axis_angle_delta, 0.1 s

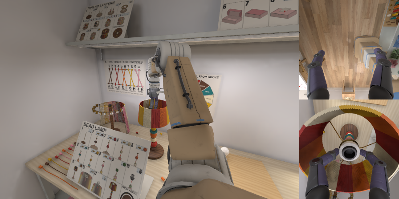R 262 -694 299, 0 0 -100, -3 100 0, 49, tips 0 -32 146, 0 34 146. L 435 362 296, 0 0 -100, 0 -100 0, 126, tips 0 75 146, 0 -74 147. Base. Head -69 19. Camera 55 -89 594, 34 -88 -33, -93 -36 0

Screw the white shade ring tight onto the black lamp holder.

right position: 0.2 0.0 0.0; rotation: -0.01 0.00 -1.00 27.1; gripper: 3.5; thumb: 0.0 2.3 -0.7; index: 0.0 -3.3 -1.1
left position: 0.0 0.0 0.0
base: 0.0 0.0 0.0
head: 0.0 0.2
